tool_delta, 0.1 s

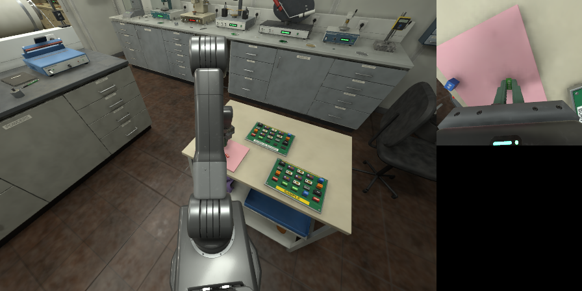R 36 706 640, 0 100 0, 78 0 63, 11. Base. Camera 737, 0 75 66, 100 0 0

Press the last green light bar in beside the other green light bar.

R500500488500500500489 B500500500
